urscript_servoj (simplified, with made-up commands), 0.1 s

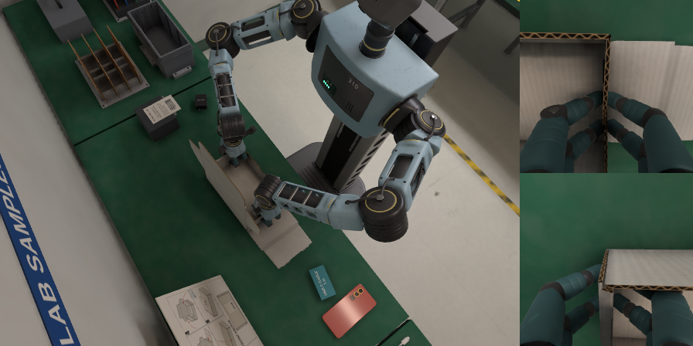R joints 65 37 -83 106 66 -90 -25, 421 -120 28, 1 -6 -100, -6 100 -6, 4, tips 19 -7 128, 19 13 128, -19 13 127, -19 -7 128. L joints 105 29 -129 102 -82 57 160, 447 125 37, 1 0 -100, -7 100 0, 0, tips 18 5 130, 19 -8 131, -19 -7 130, -19 7 130. Torso joints 683. Base. Camera 663 366 1102, -24 -32 -91, -83 56 2
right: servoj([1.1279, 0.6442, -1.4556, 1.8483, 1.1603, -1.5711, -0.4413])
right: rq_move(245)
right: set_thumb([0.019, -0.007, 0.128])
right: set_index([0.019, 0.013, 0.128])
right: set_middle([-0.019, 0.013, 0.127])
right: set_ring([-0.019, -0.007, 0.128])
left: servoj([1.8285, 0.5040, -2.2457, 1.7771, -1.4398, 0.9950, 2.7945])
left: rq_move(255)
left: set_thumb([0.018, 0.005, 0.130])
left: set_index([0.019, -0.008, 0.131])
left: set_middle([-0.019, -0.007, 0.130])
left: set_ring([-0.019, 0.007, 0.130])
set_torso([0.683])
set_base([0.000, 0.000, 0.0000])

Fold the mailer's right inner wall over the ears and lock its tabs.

right: servoj([1.1179, 0.6299, -1.4705, 1.8211, 1.1475, -1.5627, -0.4485])
right: rq_move(255)
right: set_thumb([0.019, -0.002, 0.126])
right: set_index([0.019, 0.002, 0.124])
right: set_middle([-0.019, 0.005, 0.125])
right: set_ring([-0.019, 0.004, 0.123])
left: servoj([1.8107, 0.4952, -2.2530, 1.7631, -1.4449, 0.9867, 2.7919])
left: set_thumb([0.019, -0.007, 0.125])
left: set_index([0.019, 0.011, 0.122])
left: set_middle([-0.019, 0.009, 0.123])
left: set_ring([-0.019, -0.010, 0.122])
set_torso([0.682])
set_base([0.000, 0.000, 0.0001])
